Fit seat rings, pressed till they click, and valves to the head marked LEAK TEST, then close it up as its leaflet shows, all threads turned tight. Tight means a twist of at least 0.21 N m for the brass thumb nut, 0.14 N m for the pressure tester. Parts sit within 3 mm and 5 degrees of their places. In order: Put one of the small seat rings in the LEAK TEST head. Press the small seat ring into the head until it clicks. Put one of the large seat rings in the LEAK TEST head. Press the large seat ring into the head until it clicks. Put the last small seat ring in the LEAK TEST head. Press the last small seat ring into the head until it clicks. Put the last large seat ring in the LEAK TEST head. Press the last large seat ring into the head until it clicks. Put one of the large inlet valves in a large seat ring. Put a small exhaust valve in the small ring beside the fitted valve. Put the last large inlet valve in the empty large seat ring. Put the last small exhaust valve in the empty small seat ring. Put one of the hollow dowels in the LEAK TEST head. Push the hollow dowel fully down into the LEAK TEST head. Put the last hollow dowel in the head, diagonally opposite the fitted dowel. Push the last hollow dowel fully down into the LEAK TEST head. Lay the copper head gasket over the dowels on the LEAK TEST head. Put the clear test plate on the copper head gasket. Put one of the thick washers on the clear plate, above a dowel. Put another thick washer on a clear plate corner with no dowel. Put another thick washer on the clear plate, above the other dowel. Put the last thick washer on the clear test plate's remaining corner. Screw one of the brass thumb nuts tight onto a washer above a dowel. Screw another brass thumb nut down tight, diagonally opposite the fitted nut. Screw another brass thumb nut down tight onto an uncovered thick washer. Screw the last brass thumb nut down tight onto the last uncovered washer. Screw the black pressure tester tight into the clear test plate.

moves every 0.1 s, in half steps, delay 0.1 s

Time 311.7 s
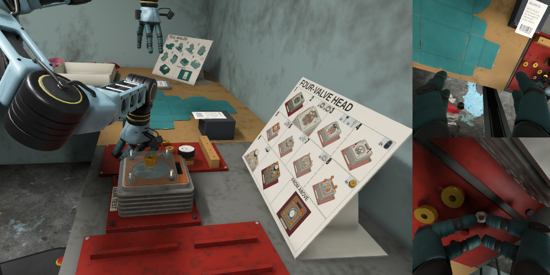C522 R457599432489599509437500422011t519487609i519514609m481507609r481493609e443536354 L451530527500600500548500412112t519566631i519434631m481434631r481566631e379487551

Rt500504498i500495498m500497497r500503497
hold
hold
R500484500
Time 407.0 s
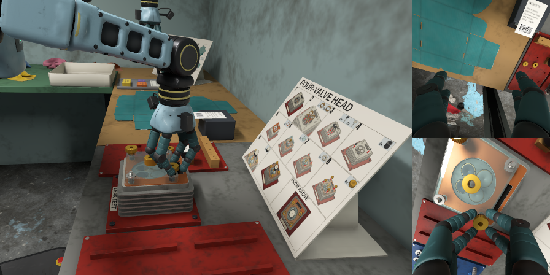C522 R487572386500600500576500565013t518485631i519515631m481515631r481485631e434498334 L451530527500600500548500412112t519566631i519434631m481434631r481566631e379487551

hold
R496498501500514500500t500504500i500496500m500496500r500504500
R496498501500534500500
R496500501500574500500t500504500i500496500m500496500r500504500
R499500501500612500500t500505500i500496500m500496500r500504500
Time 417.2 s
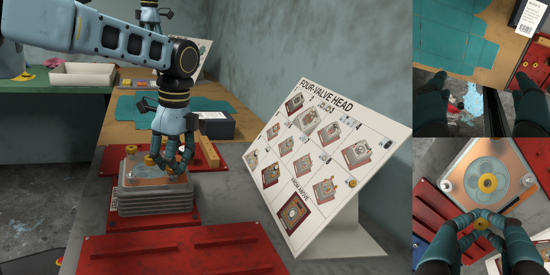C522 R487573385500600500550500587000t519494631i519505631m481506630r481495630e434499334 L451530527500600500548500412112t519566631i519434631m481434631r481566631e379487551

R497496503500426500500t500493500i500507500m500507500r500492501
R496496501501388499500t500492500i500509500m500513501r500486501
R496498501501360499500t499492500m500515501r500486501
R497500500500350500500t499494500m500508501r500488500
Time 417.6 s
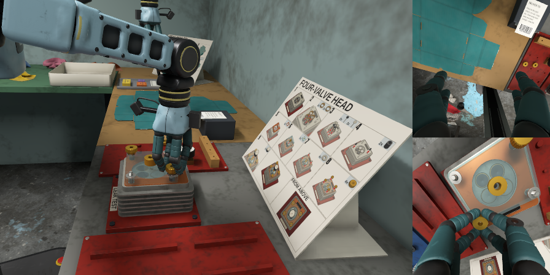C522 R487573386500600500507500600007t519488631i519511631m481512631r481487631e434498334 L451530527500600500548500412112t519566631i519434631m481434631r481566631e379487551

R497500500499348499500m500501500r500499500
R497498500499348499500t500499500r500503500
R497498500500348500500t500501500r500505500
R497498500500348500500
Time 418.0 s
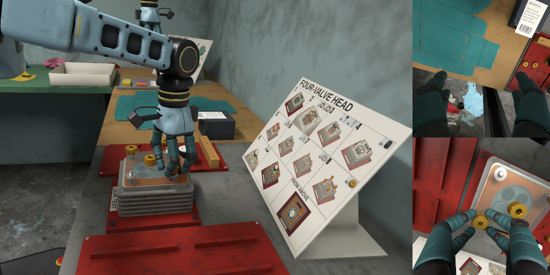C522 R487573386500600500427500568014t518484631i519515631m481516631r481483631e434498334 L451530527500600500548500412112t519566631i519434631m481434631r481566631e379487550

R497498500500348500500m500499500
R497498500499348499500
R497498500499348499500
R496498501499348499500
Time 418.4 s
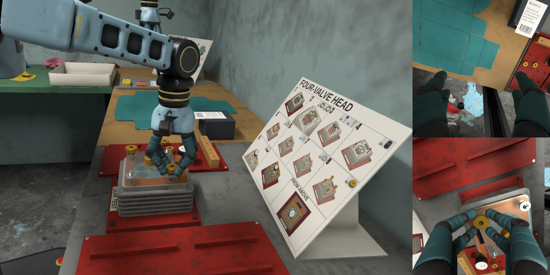C522 R487573386500600500401500485013t518485631i519515631m481515631r481485631e434498334 L451530527500600500548500412112t519566631i519434631m481434631r481566631e379487551

R496498501500350500500
R497498500500350500500
R497498500500350500500
R497498500500348500500
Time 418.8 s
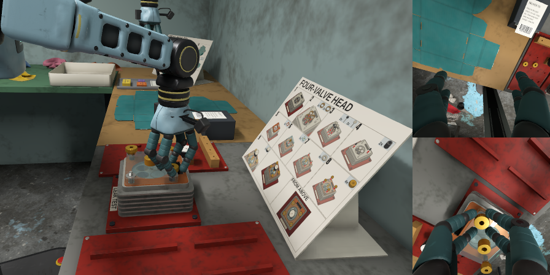C522 R487573386500600500449500414013t518485631i519515631m481515631r481485631e434498334 L451530527500600500548500412112t519566631i519434631m481434631r481566631e379487550

R497498500500348500500
R497498500500348500500
R499498501500348500500
R499498501501348499500
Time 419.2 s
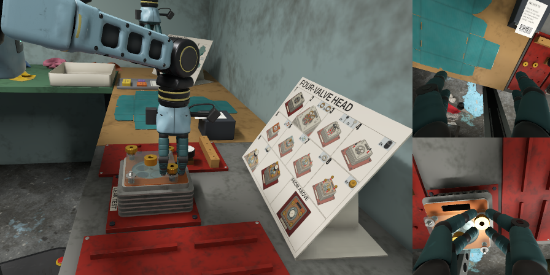C522 R487573386500600500535500407013t518485631i519515631m481515631r481485631e434498334 L451530527500600500548500412112t519566631i519434631m481434631r481566631e379487550

R497498500500348500500
R497498500500348500500
R497498500500348500500
R497498500500348500500
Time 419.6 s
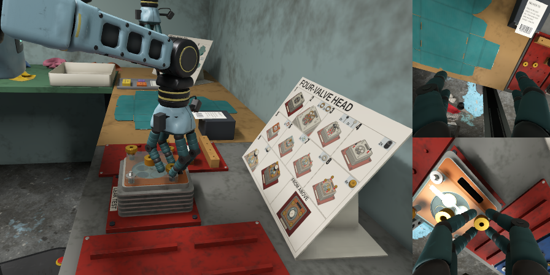C522 R487573386500600500595500469013t518485631i519515631m481515631r481485631e434498334 L451530527500600500548500412112t519566631i519434631m481434631r481566631e379487550

R497498500500350500500
R497498500500358500500
R497498500500398500500
hold
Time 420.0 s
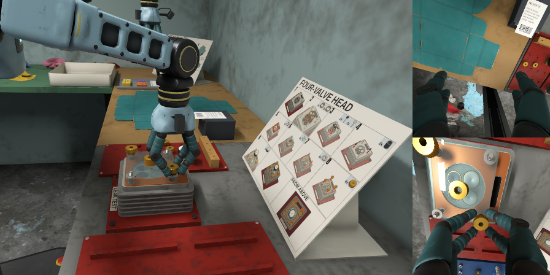C522 R487573386500600500585500553013t518485631i519515631m481515631r481485631e434498334 L451530527500600500548500412112t519566631i519434631m481434631r481566631e379487550

R496498501500482500500
hold
hold
R497500500500514500500t500504500i500495500m500496500r500504500
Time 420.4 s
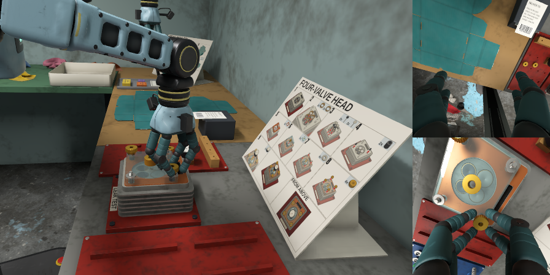C522 R487573386500600500576500565013t518485631i519515631m481515631r481485631e434498334 L451530527500600500548500412112t519566631i519434631m481434631r481566631e379487550

R497500500500534500500
R497500500500574500500t500504500i500495500m500496500r500505500
R499498501500612500500t500504500i500495500m500496500r500505500
R497498500500638500500t500504500i500495500m500501500r500505500
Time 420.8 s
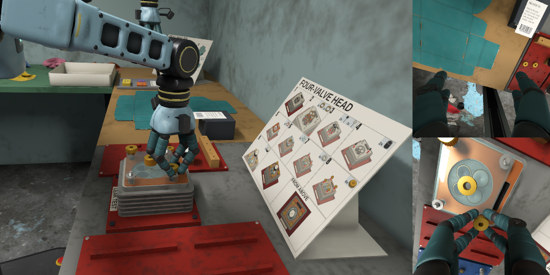C522 R487573386500600500590500543005t518489631i519510631m481512631r481489631e434498334 L451530527500600500548500412112t519566631i519434631m481434631r481566631e379487550

R496498501500648500500t500504500i500495500m500501500r500504500
R496498501500652500500t501500500i500498500m500499500
R497498503499652499500t500503498i500494497m500493498r500505498
R499498501499652499500t500507497i500488494m500486495r500510495
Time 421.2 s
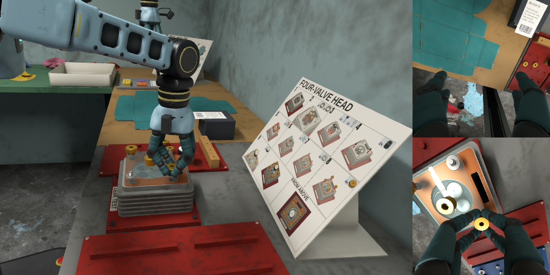C522 R487573385500600500591500459000t519492631i519507632m481511631r481494631e434498334 L451530527500600500548500412112t519566631i519434631m481434631r481566631e379487551

R499498501500652500500t500511495i500483491m500483492r500515492
R499498501501652499500
R497496503500652500500
R497496503500652500500r500513493
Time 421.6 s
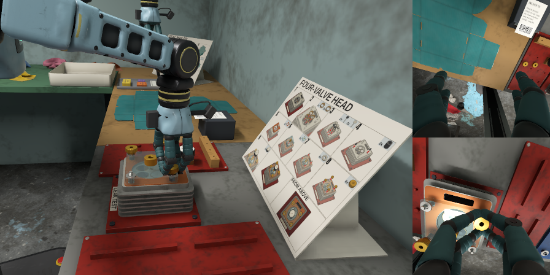C522 R487573386500600500525500403000t519494630i519505630m481508630r481496630e434497334 L451530527500600500548500412112t519566631i519434631m481434631r481566631e379487551

R497496503500652500500
R497496503500652500500
R496496501500652500500
R496498501500652500500
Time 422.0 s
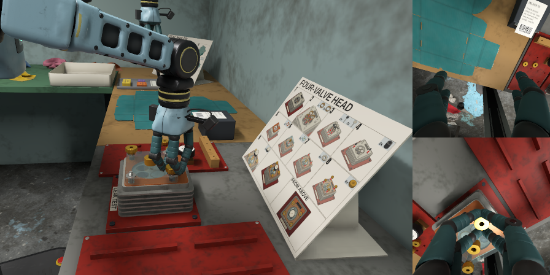C522 R487573386500600500440500420000t519494630i519505630m481508630r481496630e434497334 L451530527500600500548500412112t519566631i519434631m481434631r481566631e379487551

R496498501500652500500
R497498503500652500500
R497496503500652500500
R497498503500652500500
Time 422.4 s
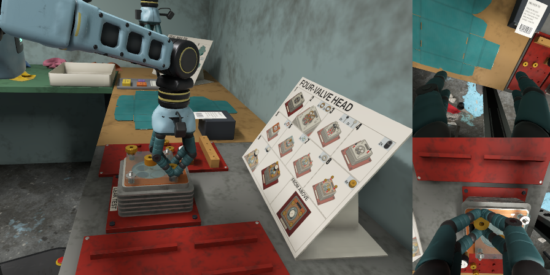C522 R487573385500600500400500497000t519494630i519505630m481507630r481496630e434497334 L451530527500600500548500412112t519566631i519434631m481434631r481566631e379487551

R497498503500650500500
R497498503500650500500
R497496503500652500500
R497496503500652500500
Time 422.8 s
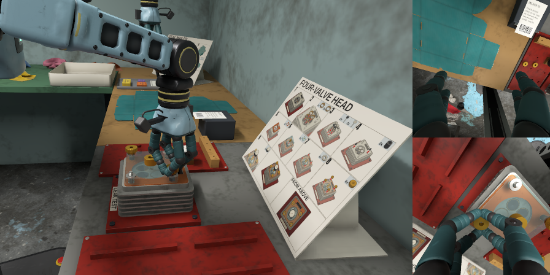C522 R487573385500600500435500576000t519494630i519505630m481507630r481496630e434497334 L451530527500600500548500412112t519566631i519434631m481434631r481566631e379487551

R497498503500652500500
R497498503500652500500
R497496503501644499500
R497496503501602499500
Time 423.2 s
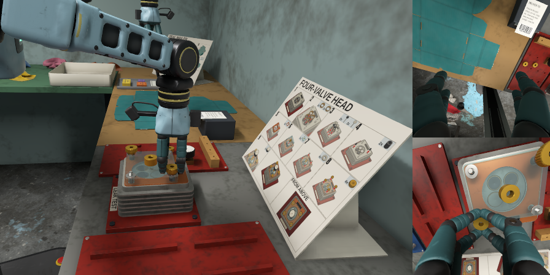C522 R487573385500600499518500598000t519494630i519505630m481507630r481496630e434498334 L451530527500600500548500412112t519566631i519434631m481434631r481566631e379487551

R497496503501554499500
hold
hold
R497496503500500500500
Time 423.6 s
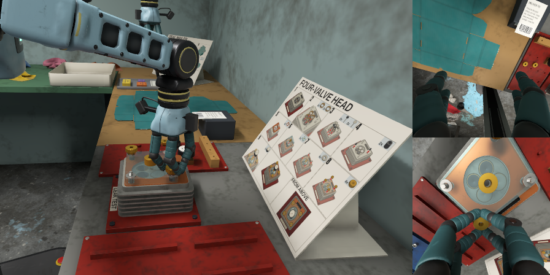C522 R487573385500600500550500586000t519494630i519505630m481507630r481496630e434497334 L451530527500600500548500412112t519566631i519434631m481434631r481566631e379487551

hold
hold
R497496503500486500500i500486493
R497496503500466500500t499505497i500491495m500491496r500507496
R497496503500426500500t500498500i500502499m500500499r500498499
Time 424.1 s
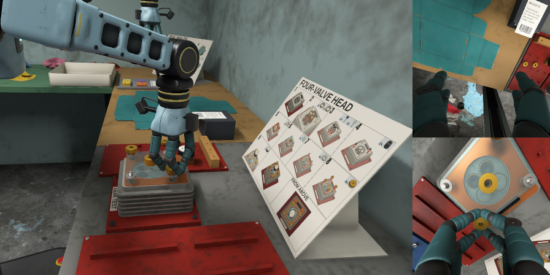C522 R487573385500600500545500589000t519494630i519505630m481507630r481495630e434497334 L451530527500600500548500412112t519566631i519434631m481434631r481566631e379487551

R497498503500388500500t500493501i500509501m500507501r500491501
R497498503500362500500t500493501i500509501m500508501r500491501
R497498500500352500500t500493501m500508502r500492501
R497498500500352500500m500504501
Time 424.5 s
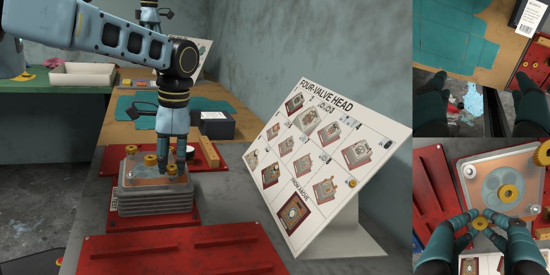C522 R487573386500600500475500597010t519487631i519513631m481513631r481486631e434497334 L450530527500600500548500413112t519566631i519434631m481434631r481566631e379487551

R497498500500352500500r500499500
R497498500500352500500t499500500
R497498500500350500500t500501500
R497498500499350499500r500501500
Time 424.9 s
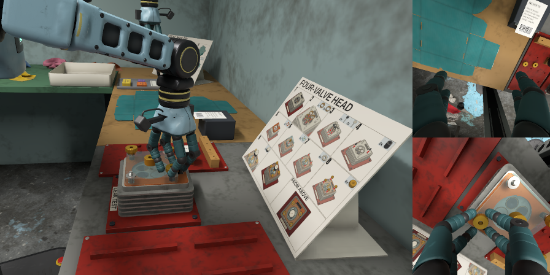C522 R487573386500600500410500543013t518485631i519514631m481514631r481485631e434497334 L451530527500600500548500412112t519566631i519434631m481434631r481566631e379487551

R497498500499350499500
R496498501500350500500
R497498500500352500500
R497500500500352500500
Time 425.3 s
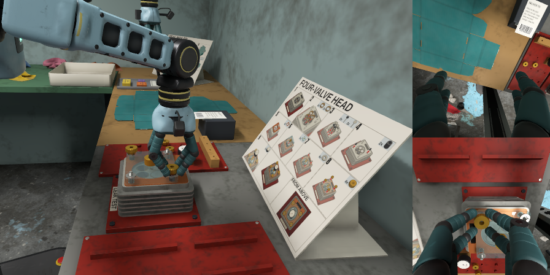C522 R487573386500600500410500457013t519486631i519514631m481514631r481485631e434497334 L451530527500600500548500412112t519566631i519434631m481434631r481566631e379487551

R497498500501352499500
R497498500500350500500
R497498500500350500500
R497498500500350500500
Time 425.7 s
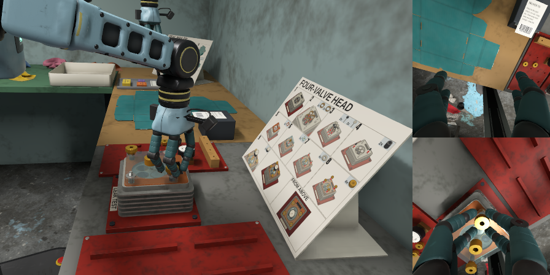C522 R487573386500600500475500403013t519486631i519515631m481514631r481485631e434497334 L451530527500600500548500412112t519566631i519434631m481434631r481566631e379487551

R497498500501352499500
R496498501501352499500
R496498501501352499500
R497498500499350499500
